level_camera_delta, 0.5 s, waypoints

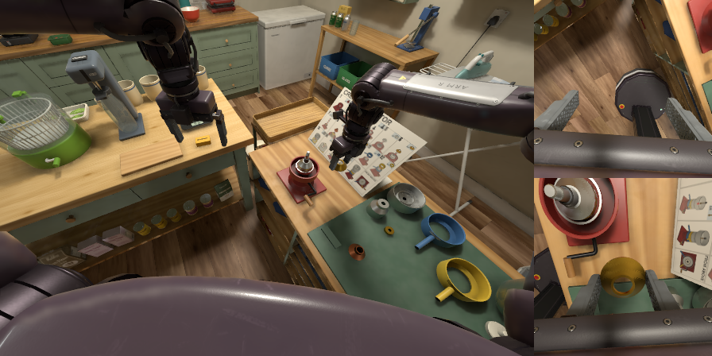R 258 484 414, 0 100 0, 89 0 46, 56. L -172 318 355, 0 100 0, 99 0 -12, 110. Base. Camera 691, 0 81 58, 100 0 0

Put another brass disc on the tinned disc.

R397483563500500500490 L499500500500500500500 B500500500
